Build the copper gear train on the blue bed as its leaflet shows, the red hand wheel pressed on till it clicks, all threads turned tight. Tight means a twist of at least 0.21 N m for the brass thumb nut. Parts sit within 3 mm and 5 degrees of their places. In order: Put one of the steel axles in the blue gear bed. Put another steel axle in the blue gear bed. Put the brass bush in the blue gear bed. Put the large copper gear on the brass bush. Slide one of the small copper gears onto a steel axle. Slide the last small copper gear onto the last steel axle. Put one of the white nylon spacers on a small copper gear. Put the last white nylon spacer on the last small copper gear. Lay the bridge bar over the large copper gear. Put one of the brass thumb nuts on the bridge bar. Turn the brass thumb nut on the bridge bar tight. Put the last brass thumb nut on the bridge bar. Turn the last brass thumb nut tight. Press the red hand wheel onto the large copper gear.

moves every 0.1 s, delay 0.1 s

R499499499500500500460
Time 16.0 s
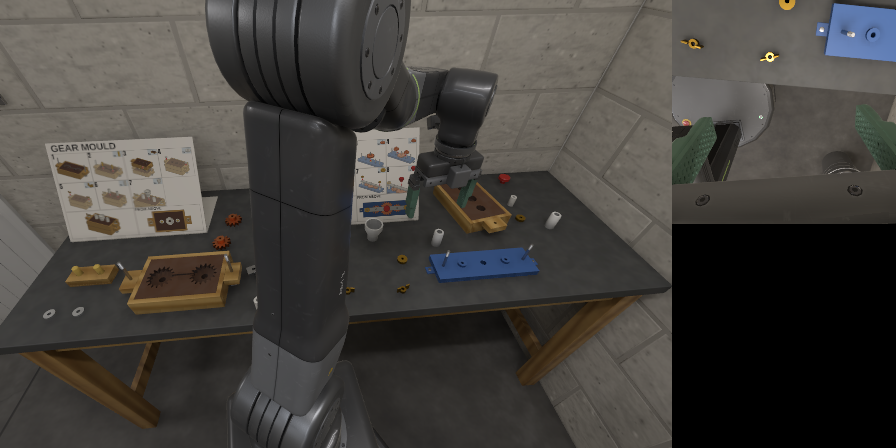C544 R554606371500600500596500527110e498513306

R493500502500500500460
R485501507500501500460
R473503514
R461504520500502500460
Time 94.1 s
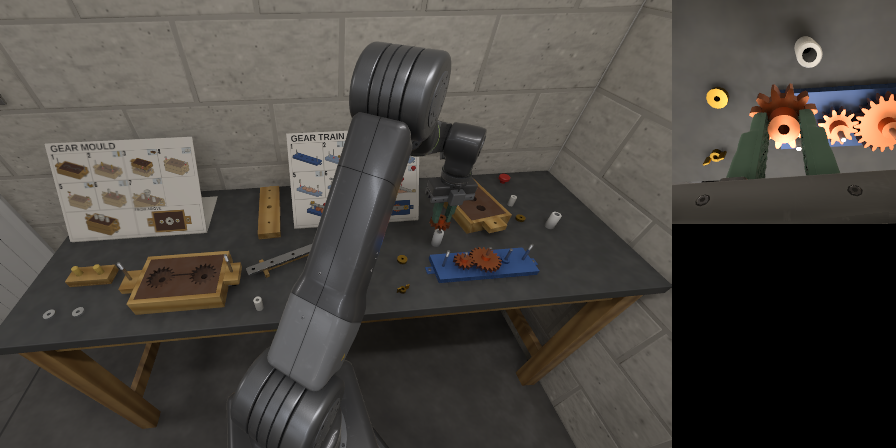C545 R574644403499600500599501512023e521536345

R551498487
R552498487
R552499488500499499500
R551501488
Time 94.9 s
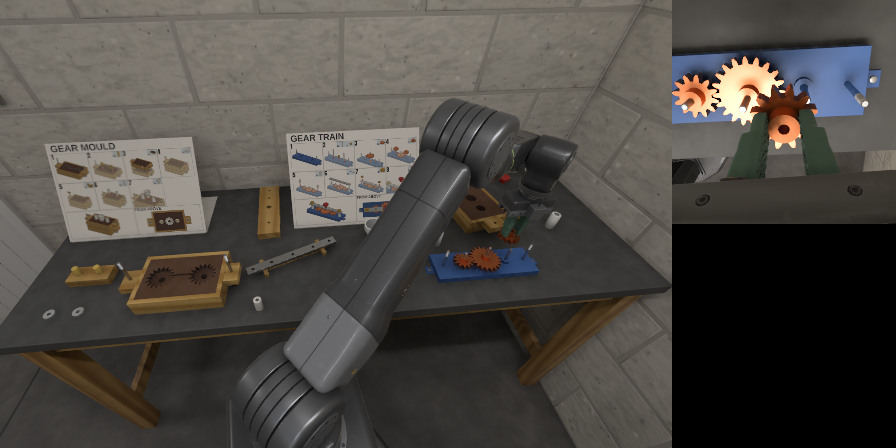C545 R621648392500600500599500513023e547554345

R509519498
R501510499
hold
hold
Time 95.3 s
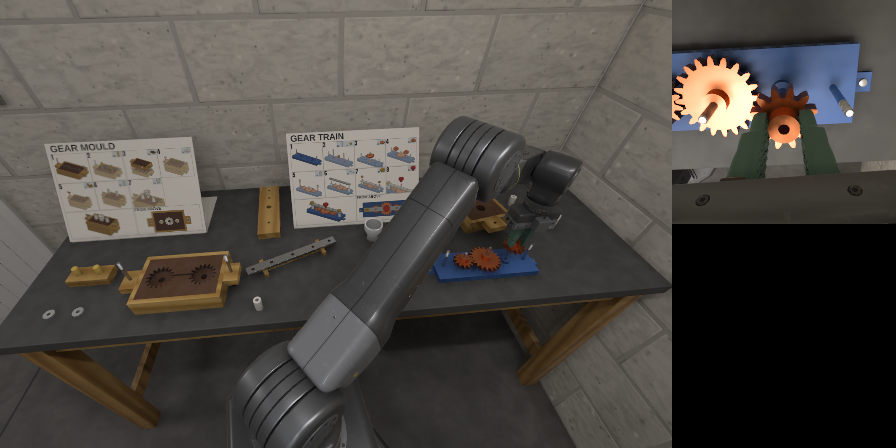C545 R625656391500600500599500513023e552561346

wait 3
R498498500
R497498500
hold
hold
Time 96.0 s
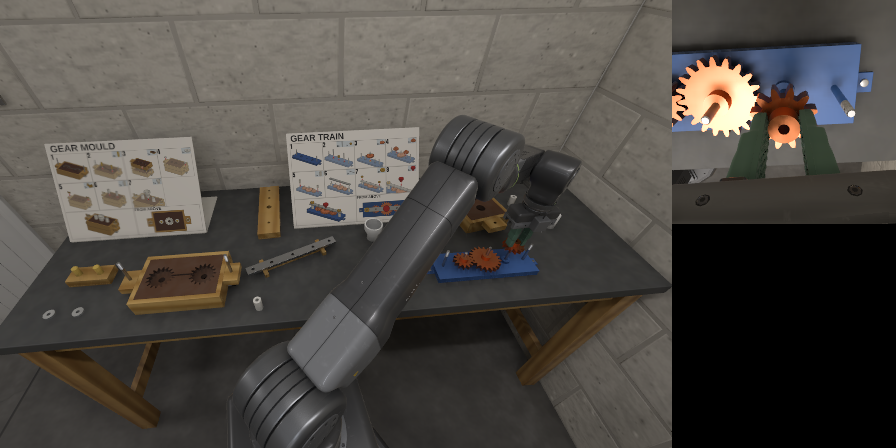C545 R624655391500600500599500513023e552560346

hold
R500501498
R500504498
R499505499500499500500
R499505500
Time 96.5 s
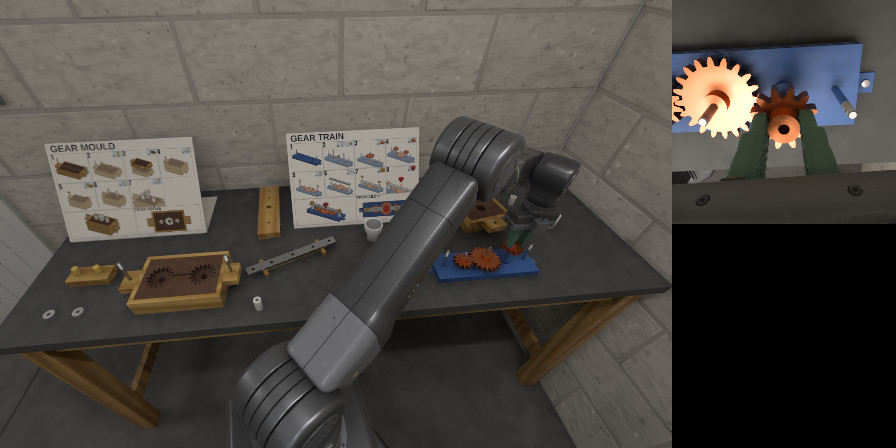C545 R625656391500600500599500513023e552561346

R499505499
R499505499
hold
hold
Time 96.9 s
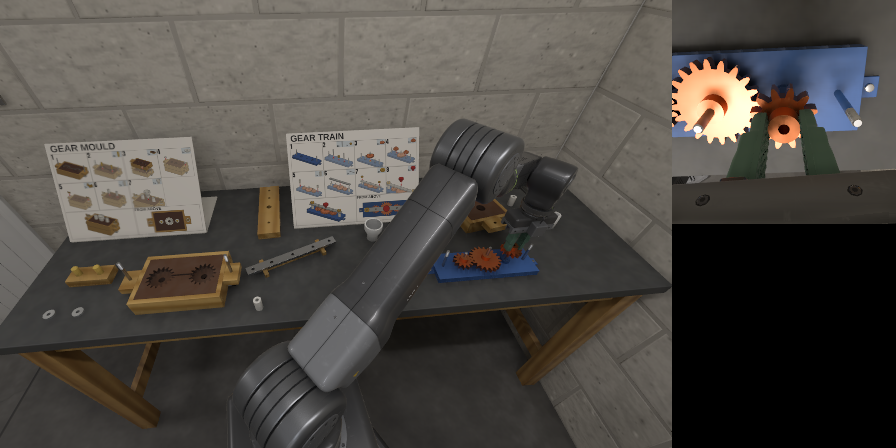C545 R625660391500600500599500513023e552562347

hold
R499505499
R500511499
R500514499
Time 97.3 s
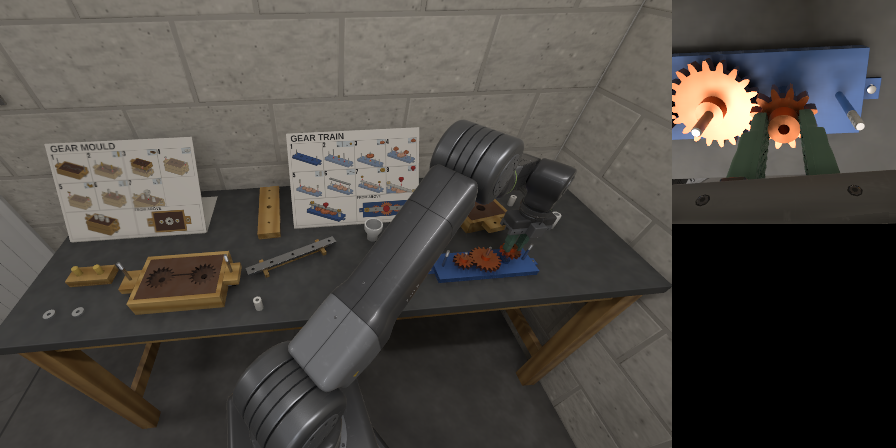C545 R625660391500600500599500513023e553562347

R499512499
R499510499
R499508499
R499504499
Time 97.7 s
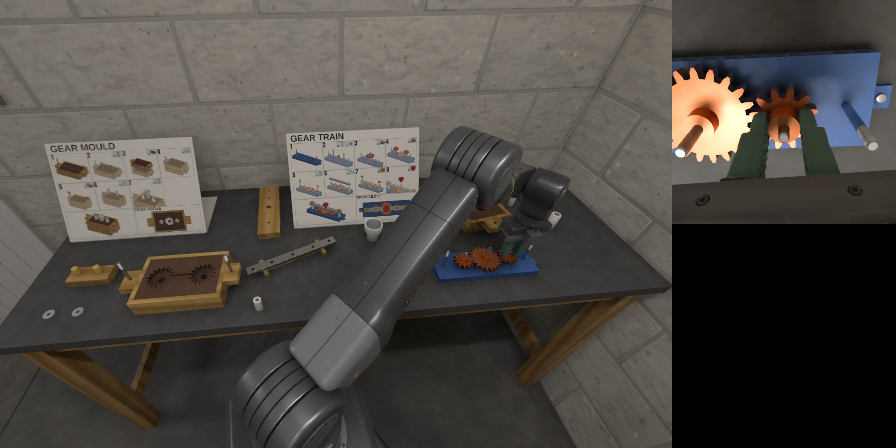C545 R625667391500600500599500513023e554565348

hold
R499500499
hold
R499501499500500500515
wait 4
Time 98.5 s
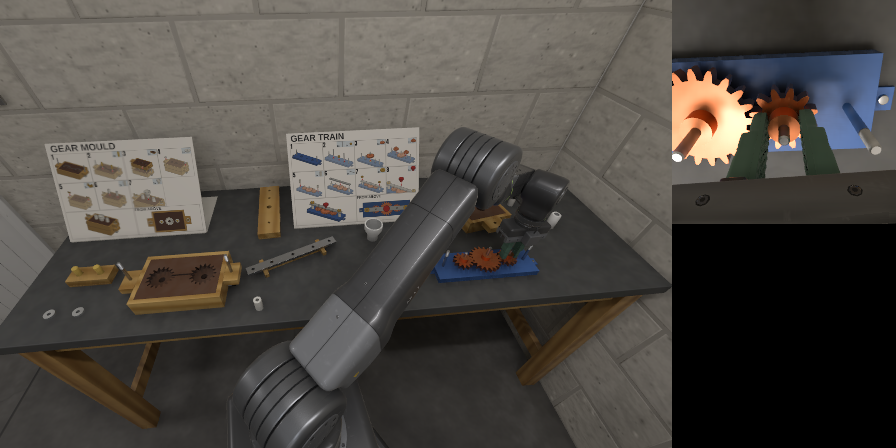C545 R625668391500600500599500513023e554566348

hold
hold
hold
R500489499
R499478499
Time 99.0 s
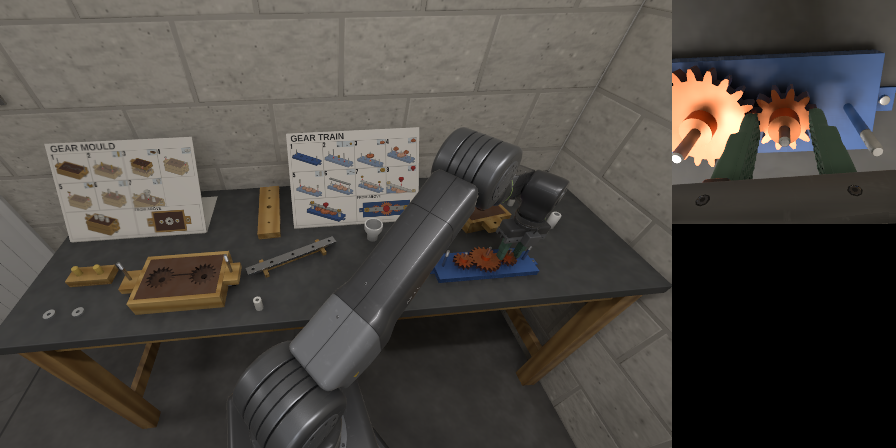C545 R624668391500600500599500513038e554566348

R493465498
R484458496
R470462493
R457473491500501500496
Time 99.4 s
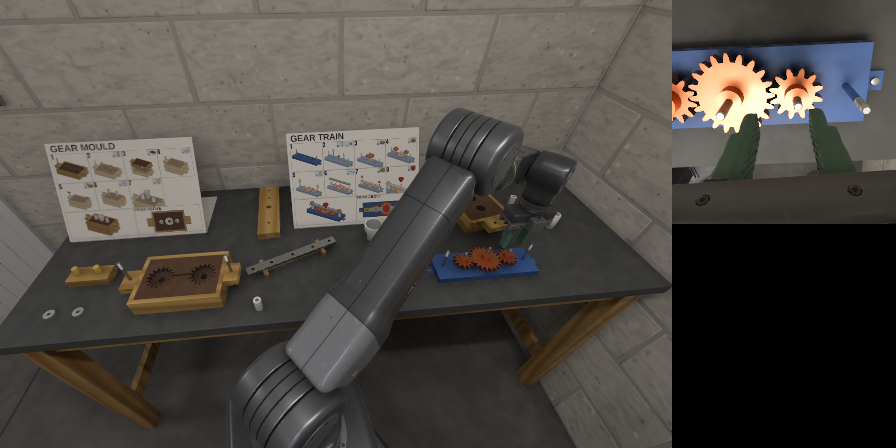C545 R620653390500600500599500513038e550557345

R450485489
R448493488
R447497488
R447498488
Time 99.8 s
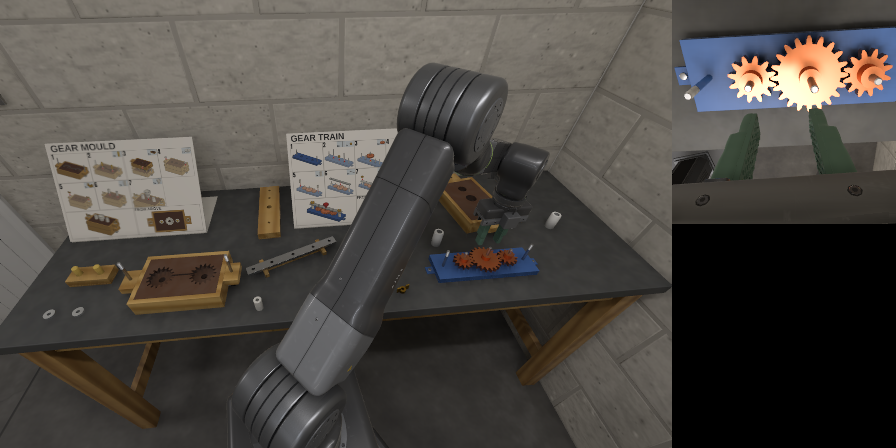C545 R599647386501600500599499512038e536541340

R447499488
R447500489
R447499489500501501500
R447499488
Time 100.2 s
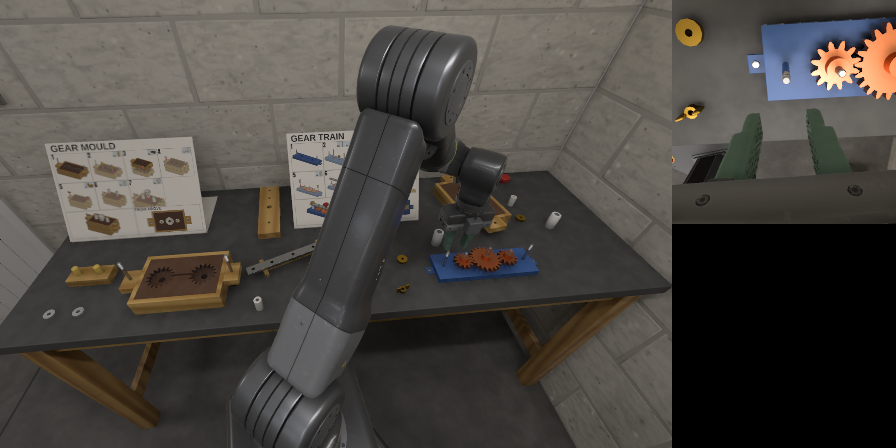C545 R576647381501600500599499512034e523531335

R447499488
R447499488
R447499488
R447500488
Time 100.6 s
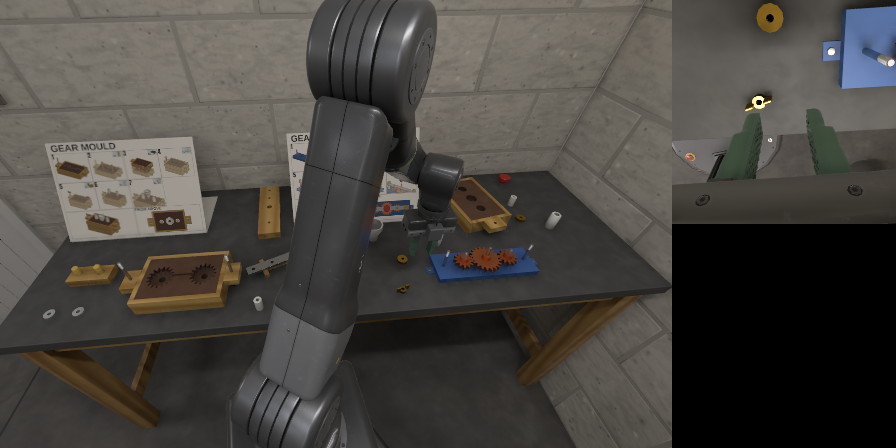C545 R553647376500600500599500512034e510523329

R447500489500501500500
R447499489
R447499488
R447499488
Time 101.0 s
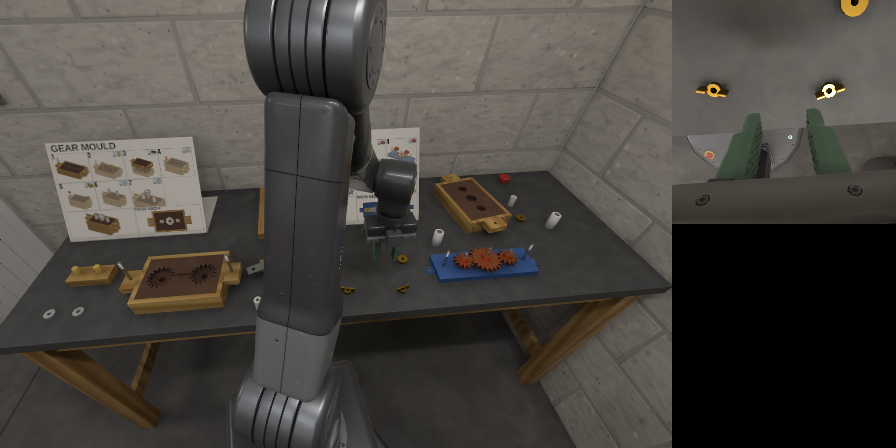C544 R530647372501600500599499511034e498518323

R447499488
R447499488
R447500488
R447500489500501501500
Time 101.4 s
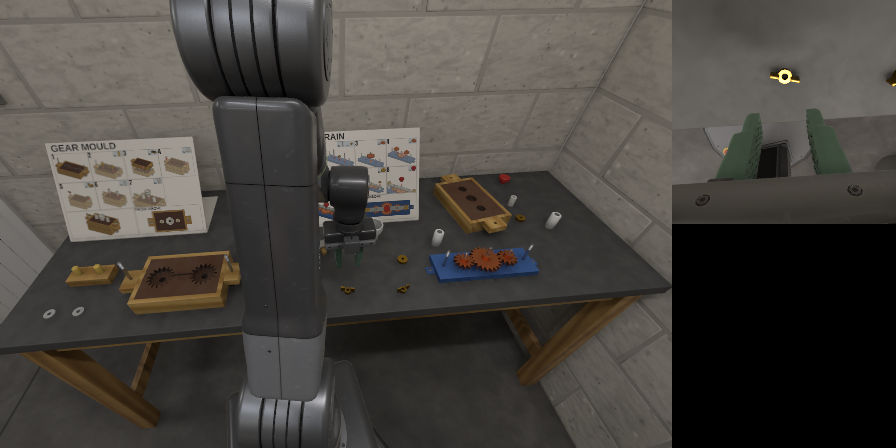C544 R507647367501600500599499511034e488515316

R447500489
R447500489
R447499489
R447500489
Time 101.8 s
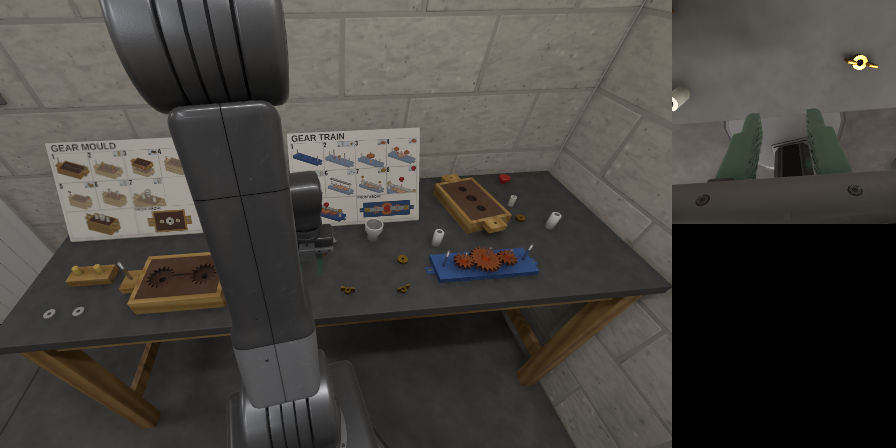C544 R484647362501600500600499510034e480513310

R447502490
R449506490
R454516491500501501500
R462525493
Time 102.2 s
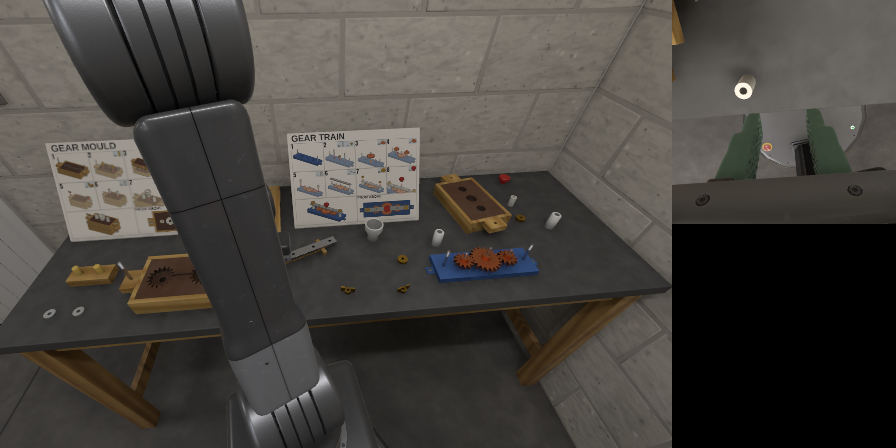C544 R461649358501600500600499510034e473513308

R476526496
R490521498
R498512500
hold
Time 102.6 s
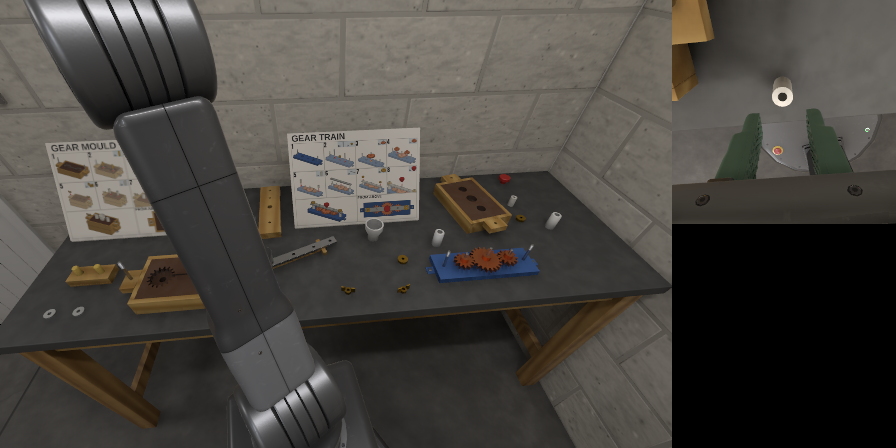C544 R453659356500600500600500509034e462518316

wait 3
R501500500
hold
R501501500
R501500500
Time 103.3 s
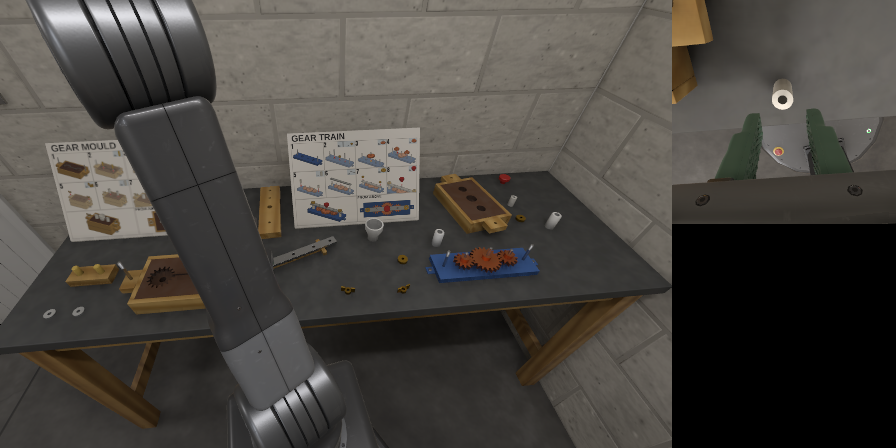C544 R453660356500600500600500509034e462518317

hold
hold
R500507501
R500515502
R499522502
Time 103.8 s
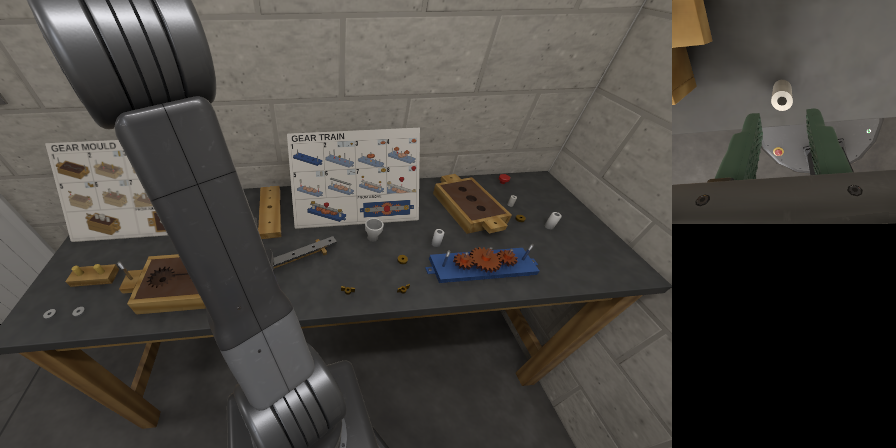C544 R453661357500600500600500509034e461519319

R499524502
R500520501
R500514500
R500507499
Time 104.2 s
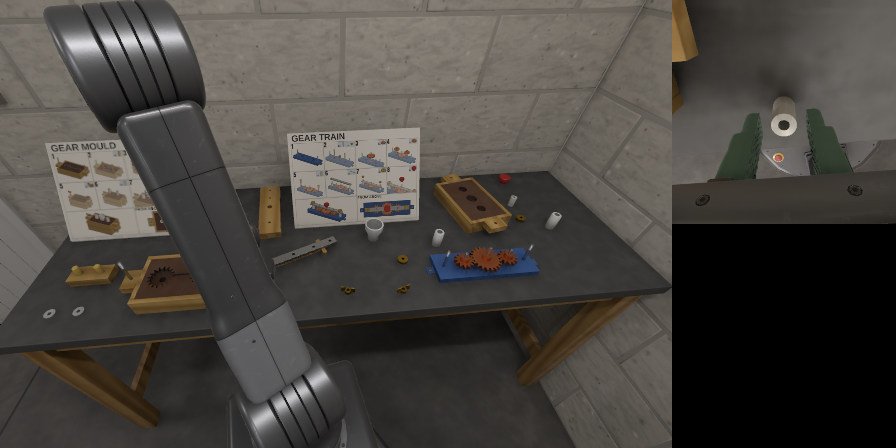C545 R453671358500600500600500509034e454524328

hold
hold
R501499500500500500466
hold
hold
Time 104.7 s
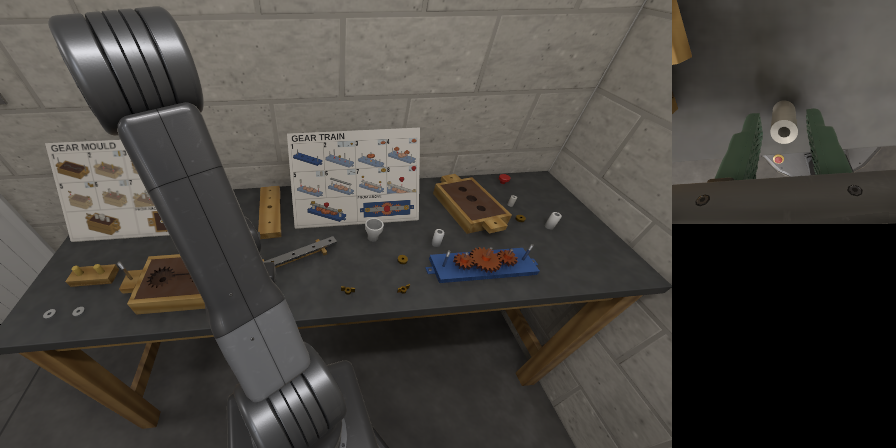C544 R453673358500600500600500509034e453526330

hold
hold
hold
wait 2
R500489499
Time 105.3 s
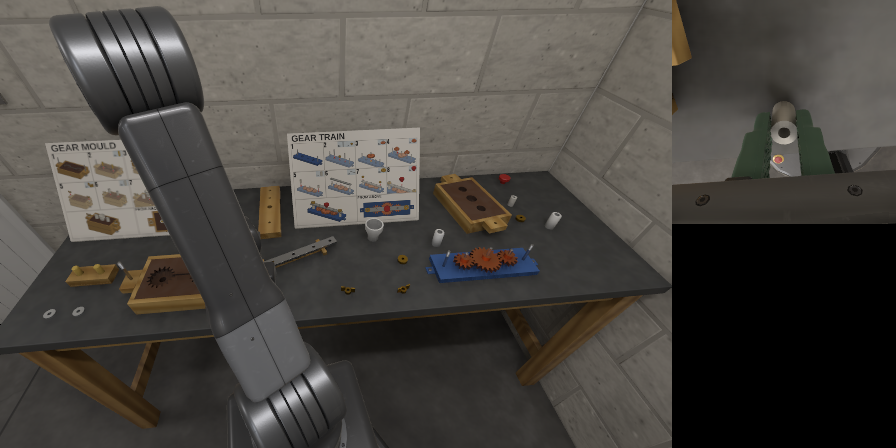C544 R453673358500600500600500509019e453526330

R501476499
R502462499
R506452501
R516450503
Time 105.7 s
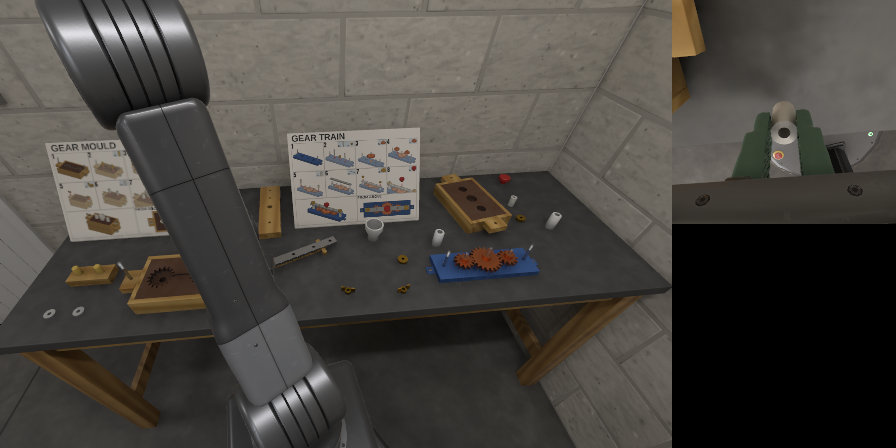C545 R453663358500600500600500509019e460520320

R528456506
R540468510
R548480512
R553491513
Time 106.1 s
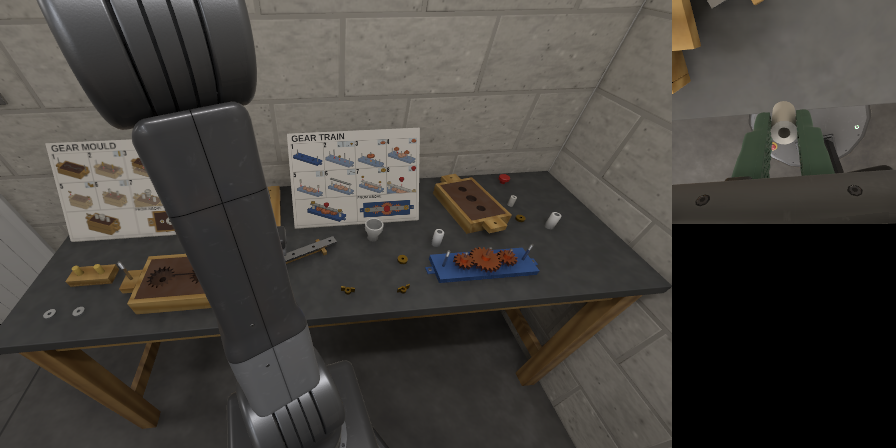C544 R464644360499600500600501509019e475513305

R555498513
R555500513
R555501514
R556501514
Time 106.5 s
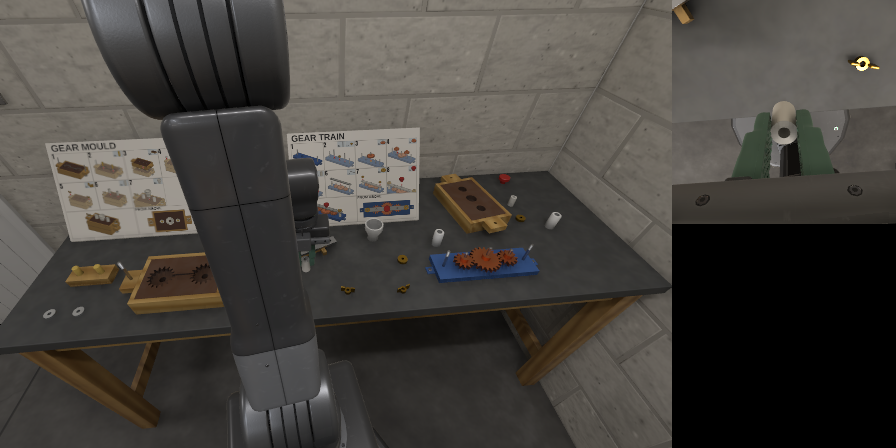C544 R487642366499600500600501509019e482512306

R556501513
R555501513
R555501513
R555501514
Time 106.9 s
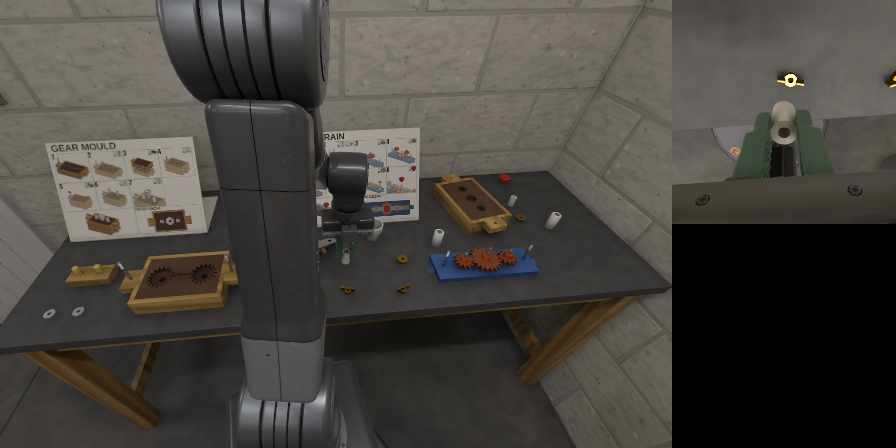C544 R511642371499600500600501509019e489514314

R555501514
R555501513
R555501513
R555501513
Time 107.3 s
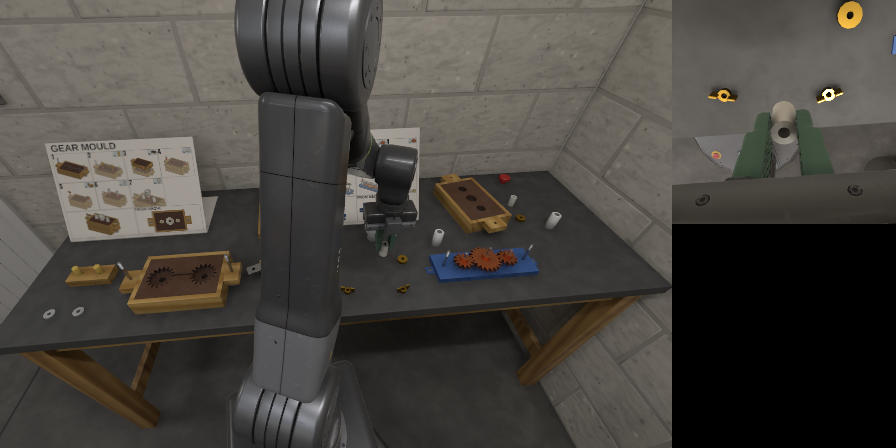C545 R535642377499600500600501509019e499518322

R555501513
R554501513
R553502513
R551507512
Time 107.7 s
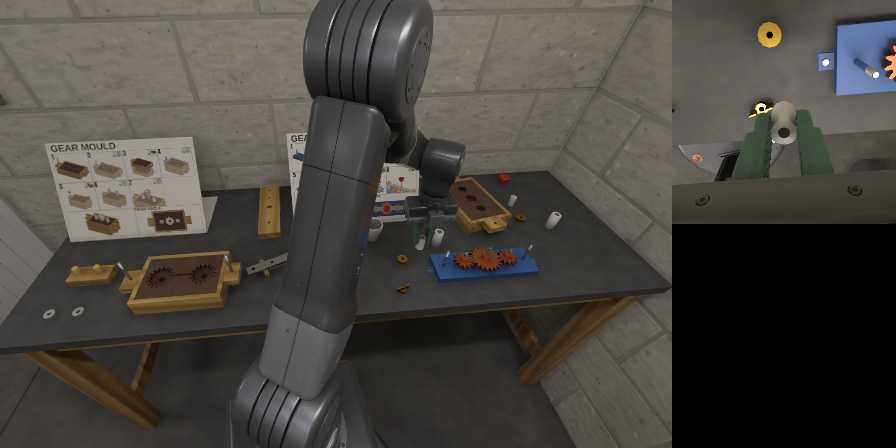C545 R559642383499600500600501509019e511524330

R546513510
R531517507
R514518503
R503511500
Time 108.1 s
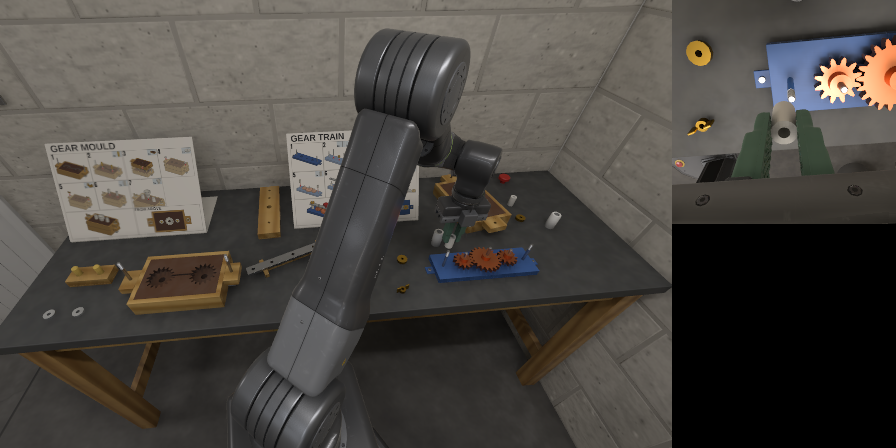C545 R578647387499600500600501509019e523533338

hold
hold
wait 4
R498499499
hold
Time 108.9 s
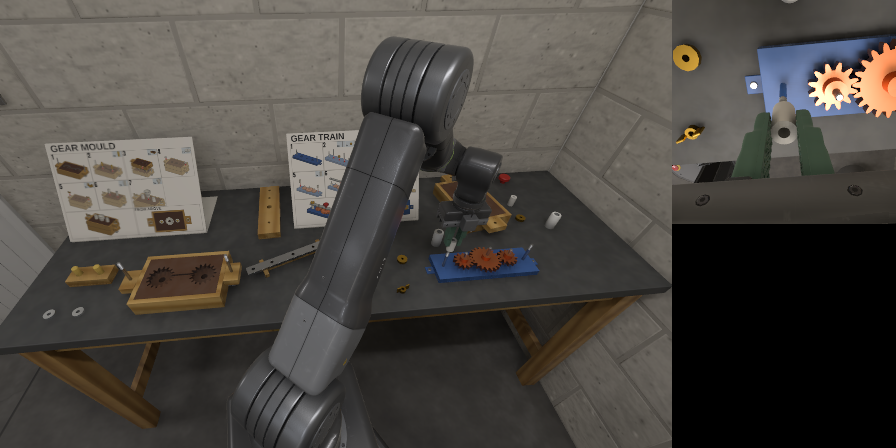C545 R579650387500600500600500509019e524534339

hold
hold
R500501499
R500503499
R499505499
